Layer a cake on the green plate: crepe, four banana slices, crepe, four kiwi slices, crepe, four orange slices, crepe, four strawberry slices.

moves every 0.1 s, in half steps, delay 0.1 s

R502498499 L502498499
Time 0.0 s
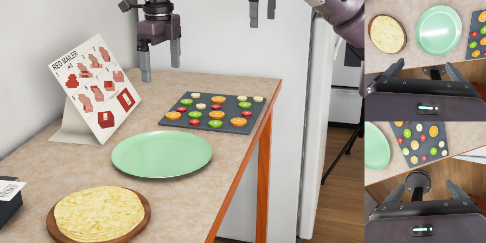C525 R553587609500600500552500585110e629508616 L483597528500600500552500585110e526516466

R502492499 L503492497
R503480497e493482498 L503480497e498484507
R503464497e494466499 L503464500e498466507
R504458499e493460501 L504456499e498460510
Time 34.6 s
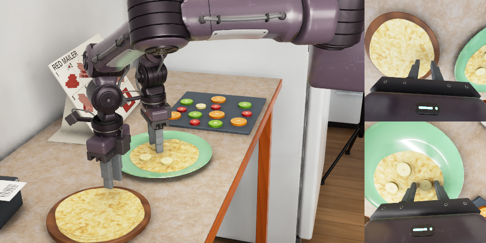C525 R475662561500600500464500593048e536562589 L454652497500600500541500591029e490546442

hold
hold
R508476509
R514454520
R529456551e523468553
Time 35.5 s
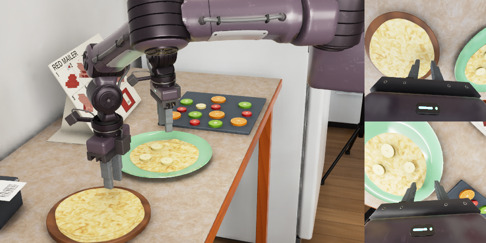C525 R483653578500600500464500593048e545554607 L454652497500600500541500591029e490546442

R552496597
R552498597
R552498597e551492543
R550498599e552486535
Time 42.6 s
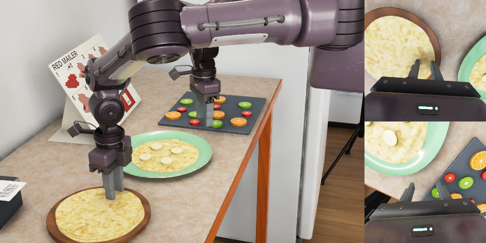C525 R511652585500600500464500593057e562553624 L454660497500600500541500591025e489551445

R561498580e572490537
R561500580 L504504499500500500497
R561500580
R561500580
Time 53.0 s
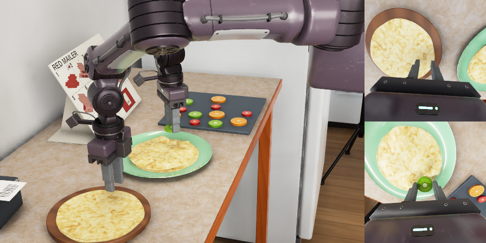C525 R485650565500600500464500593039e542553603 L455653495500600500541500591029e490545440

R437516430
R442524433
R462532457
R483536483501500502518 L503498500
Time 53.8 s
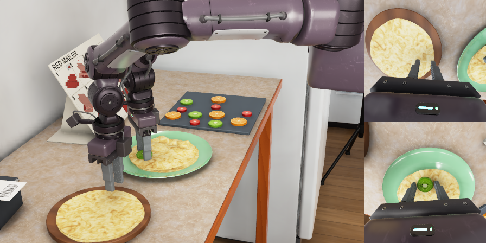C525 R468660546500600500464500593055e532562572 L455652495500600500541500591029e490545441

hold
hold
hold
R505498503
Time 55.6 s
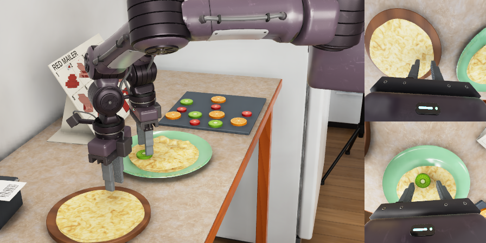C525 R469655549500600501464499593057e532559578 L455653495500600500541500591029e490545441

R536480603
R537488604
R536492603
R536494600
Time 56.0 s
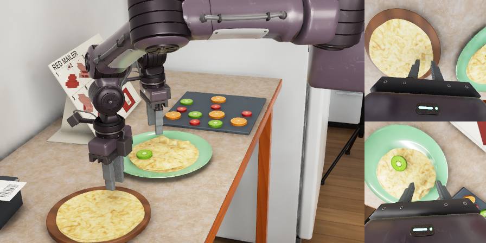C525 R475650570500600500464499593057e539554598 L455652496500600500541500591029e490545441

R536496600
R536498603e537490548
R534498604e537486539
R534498604
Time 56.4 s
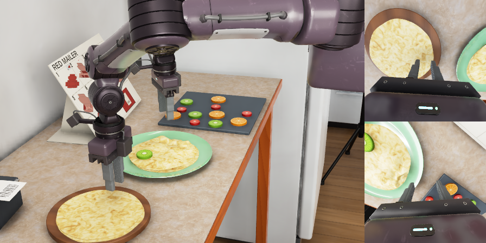C525 R482650593500600500464500593057e548552612 L455653496500600500541500591029e490545441

R536500603
R534500601
R534502601
R534504601
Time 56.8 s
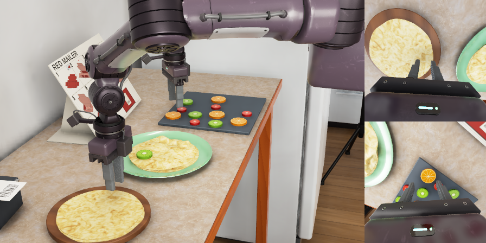C525 R489650616500600500464500593057e557550621 L455652496500600500541500591029e490545441

R533508600
R534512594e505506506
R525518565
R511520532
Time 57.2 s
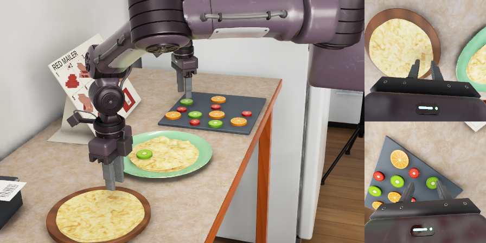C525 R496652638500600500464500593057e563551625 L455652496500600500541500591029e490545441

R505514509
hold
hold
hold
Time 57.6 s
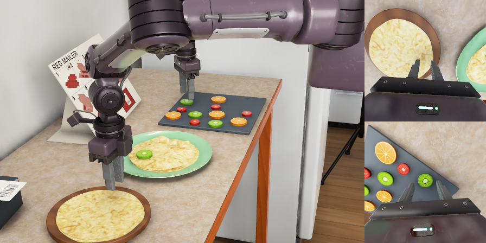C525 R497655643500600500464500593057e563553625 L455652496500600500541500591029e490545441

hold
hold
L502498499
R499498496
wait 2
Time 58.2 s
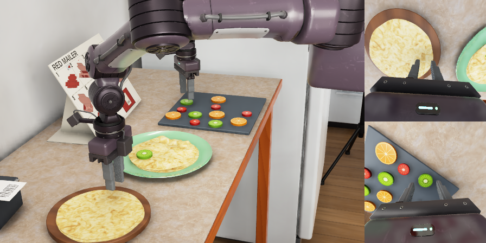C525 R496655643500600500464500593057e562553625 L455652496500600500541500591029e490545441

hold
R504522499
R504542499500500500484
R503532497
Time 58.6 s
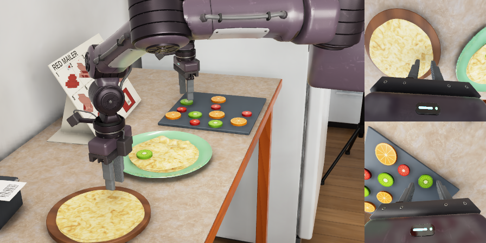C525 R496657643500600500464500593057e562554624 L455652496500600500541500591029e490545441

hold
hold
hold
hold
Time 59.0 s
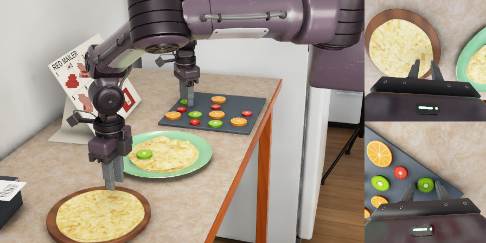C525 R496662643500600500464500593045e561557623 L455652496500600500541500591029e490545441

R503498497500500500497
hold
R503494497
R502474493
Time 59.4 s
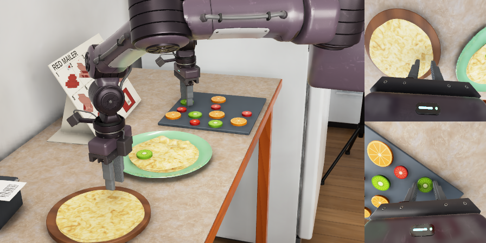C525 R496661643500600500464500593040e561557623 L455652496500600500541500591029e490545441

R500454482
R496452449
R492462418
R488474404e485486491
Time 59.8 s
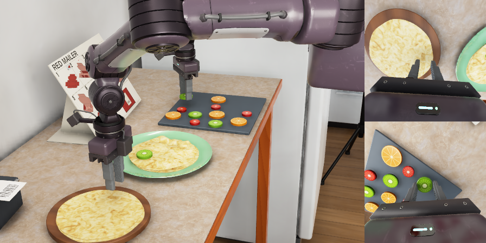C525 R496654637500600500464500593040e563552625 L455652496500600500541500591029e490545441

R487486399e477494485
R487490399e472496482
R488494398
R488494398
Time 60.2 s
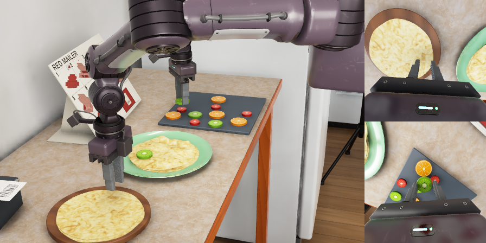C525 R493650615500600501464499593040e560550623 L455652496500600500541500591029e490546441

R488498398
R487498399
R488498398
R487498399e457508455
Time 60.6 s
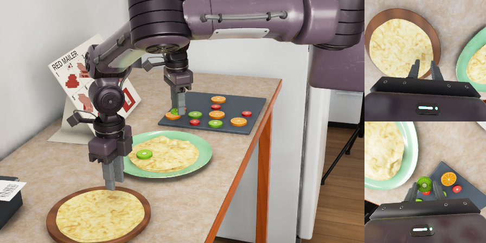C525 R490650593500600501464500593040e554551617 L455652496500600500541500591029e490545441

R488500401e455504449
R488500401
R488502401
R488506401
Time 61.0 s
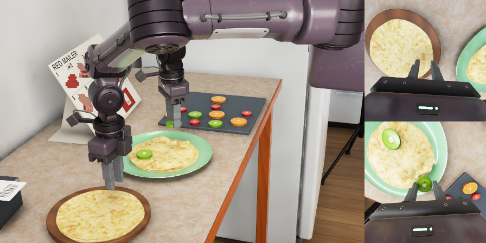C525 R487650570500600500464500593040e545552607 L455652496500600500541500591029e490545441

R488508401
R488516404
R490526412e473520426
R494534443e480520441
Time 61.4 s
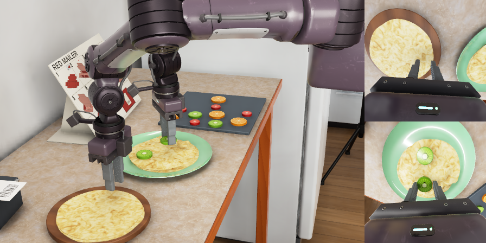C525 R484652548500600500464500593040e537557592 L455652496500600500541500591029e490545441

R500536474498500501518
R503524495
hold
hold
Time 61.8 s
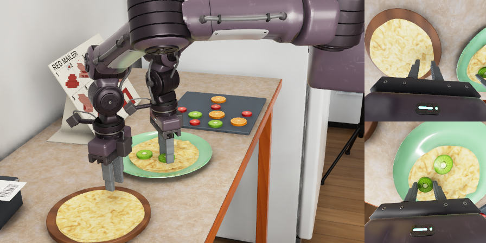C525 R483659540500600500464500593040e534561584 L455652495500600500541500591029e490545441

hold
hold
hold
hold
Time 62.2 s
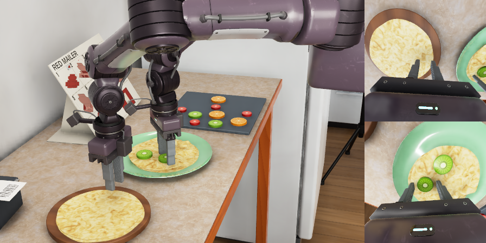C525 R483660540500600500464500593058e534561584 L455652496500600500541500591029e490545441

hold
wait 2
R504498505
hold
hold
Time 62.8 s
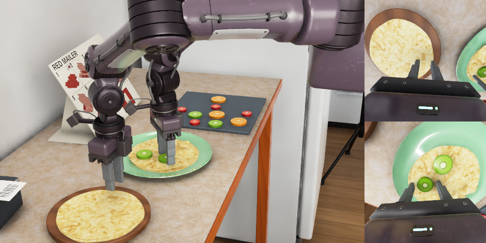C525 R483659540500600500464500593058e534561585 L455652496500600500541500591029e490545441

hold
R506476508
R509456521
R517456556500498500500
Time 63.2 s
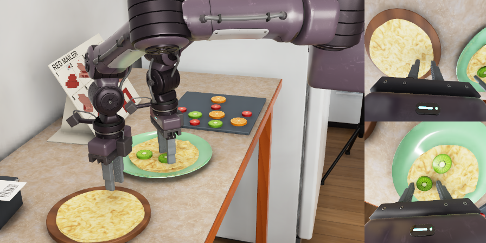C525 R483658541500600500464500593058e535560586 L455652496500600500541500591029e490545441

R529468588500496500500
R534480604500494500500e538478578
R534488607500494500500e540480571
R533494605500494500500e546482566
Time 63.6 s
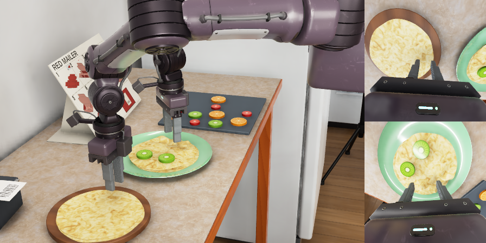C525 R488650558500600500461500592058e541554602 L455652496500600500541500591029e490545441

R534496604500494500500
R534498604500492500500
R534500604500492500500
R534502604500494500500
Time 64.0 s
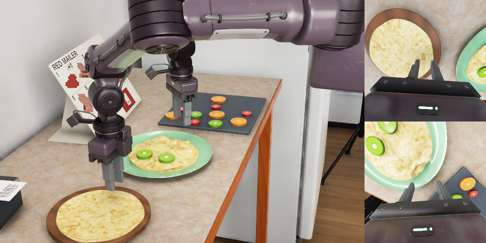C525 R494650581499600500456500590058e553551617 L455652496500600500541500591029e490546441

R533502605500494500500
R533506605502494499500e540490529
R531512597502494499500
R522520565
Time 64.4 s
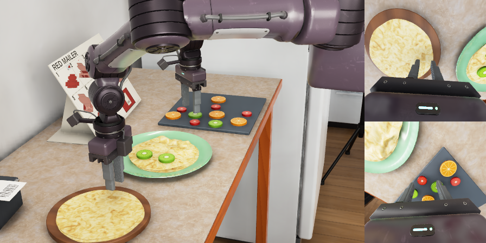C525 R501651605500600500452500588058e565549626 L455652496500600500541500591029e490545441

R512526534
R505516512
hold
hold
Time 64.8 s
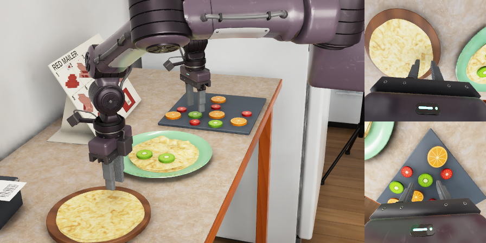C525 R504655615500600500451500587058e568551628 L455652496500600500541500591029e490545441

hold
hold
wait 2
R500498497
hold
